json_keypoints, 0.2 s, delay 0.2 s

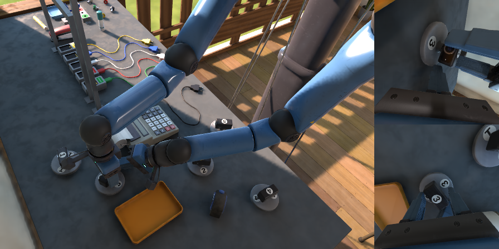R 655 -101 919, 0 -1 -100, -2 -100 1, 54. L 608 -127 896, 60 -59 -53, 37 -38 85, 0. Base. Camera 782 315 1678, -46 -43 -78, -76 64 9
{"right": {"points": [654.8, -99.9, 1038.7, 655.5, -63.8, 918.4, 654.2, -137.7, 918.9]}, "left": {"points": [535.2, -55.3, 959.6, 611.4, -130.4, 904.4, 604.0, -122.7, 887.5]}, "base": [0.0, 0.0, 0.000]}

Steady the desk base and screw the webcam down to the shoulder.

{"right": {"points": [657.0, -101.6, 1035.7, 657.0, -84.1, 915.7, 656.3, -118.8, 915.7]}, "left": {"points": [536.8, -56.0, 950.2, 611.6, -131.0, 892.8, 603.4, -122.7, 875.1]}, "base": [0.1, 0.0, 0.000]}
